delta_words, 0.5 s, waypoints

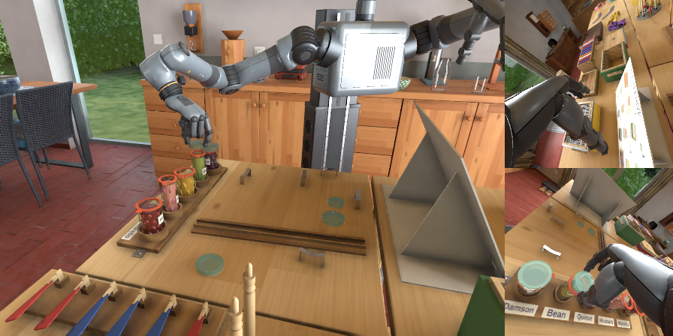R -161 308 863, 0 100 0, 86 0 -51, 26, tips 16 15 124, 26 72 125, 6 45 64, -14 42 56. L 475 74 685, 0 100 0, -25 0 97, 96, tips 17 13 122, 29 -106 123, 6 -107 125, -18 -107 121. Base. Camera 458, 0 41 91, 100 0 0

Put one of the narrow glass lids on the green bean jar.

R right 2 down 17 tipaway 0 close 15t502513498i499487497m500500500r500500500 L down 1 tipaway 0 B500500500
